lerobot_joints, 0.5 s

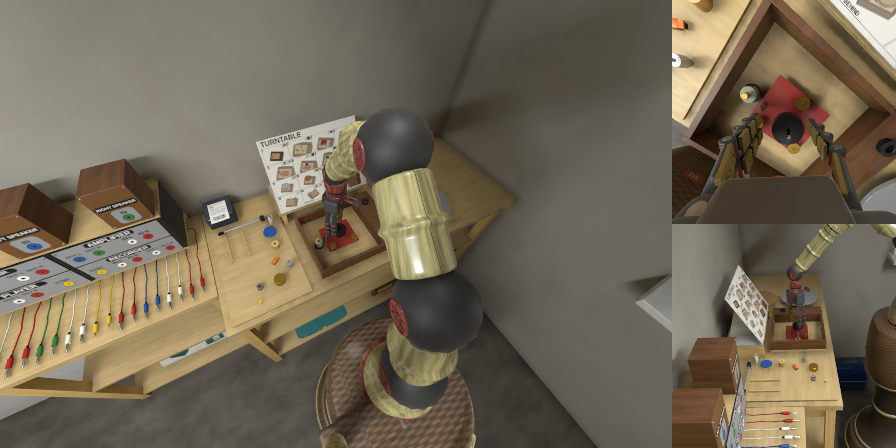R joints 8 14 34 92 0 39 -51, 574 -75 112, 0 0 -100, 68 -73 0, 72. Torso joints 277. Base. Camera 45 159 900, 54 -24 -80, -41 -91 0
{"j1.pos": 7.9, "j2.pos": 13.9, "j3.pos": 34.0, "j4.pos": 92.4, "j5.pos": 0.2, "j6.pos": 39.2, "j7.pos": -50.8, "grip.pos": 54, "t1.pos": 276.7, "forward.pos": 0.0, "left.pos": 0.0, "turn_left.pos": 0.0}

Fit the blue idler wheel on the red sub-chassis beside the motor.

{"j1.pos": -3.2, "j2.pos": 19.2, "j3.pos": 31.9, "j4.pos": 86.2, "j5.pos": 0.2, "j6.pos": 42.5, "j7.pos": -39.4, "grip.pos": 54, "t1.pos": 276.6, "forward.pos": 0.0, "left.pos": 0.0, "turn_left.pos": 0.0}
